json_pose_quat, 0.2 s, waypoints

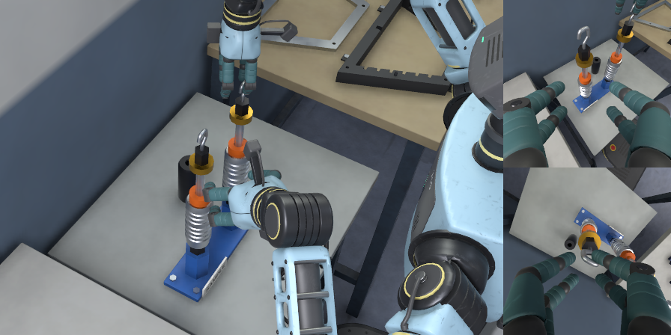R 483 -50 1099, 1 0 -100, -43 91 0, 19, tips 15 -22 130, 19 13 128, -19 19 131, -19 -19 131. L 399 167 1086, 53 -55 -64, -72 -69 0, 54, tips 19 35 131, 19 -35 131, -19 -35 131, -19 35 131. Base. Camera 211 811 1897, 17 -65 -74, -94 -34 8
{"right": {"position": [0.483, -0.050, 1.099], "rotation": [0.003, -0.218, 0.976, -0.001], "gripper": 0.019, "thumb": [0.015, -0.022, 0.130], "index": [0.019, 0.013, 0.128], "middle": [-0.019, 0.019, 0.131], "ring": [-0.019, -0.019, 0.131]}, "left": {"position": [0.399, 0.167, 1.086], "rotation": [0.164, 0.833, -0.356, 0.390], "gripper": 0.054, "thumb": [0.019, 0.035, 0.131], "index": [0.019, -0.035, 0.131], "middle": [-0.019, -0.035, 0.131], "ring": [-0.019, 0.035, 0.131]}, "base": [0.000, 0.000, 0.000]}

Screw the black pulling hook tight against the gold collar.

{"right": {"position": [0.484, -0.046, 1.099], "rotation": [-0.002, -0.221, 0.975, -0.003], "gripper": 0.057, "thumb": [0.019, -0.031, 0.130], "index": [0.019, 0.041, 0.129], "middle": [-0.019, 0.027, 0.131], "ring": [-0.019, -0.028, 0.131]}, "left": {"position": [0.400, 0.169, 1.085], "rotation": [0.165, 0.833, -0.356, 0.390], "ring": [-0.019, 0.034, 0.131]}, "base": [0.000, -0.001, 0.001]}
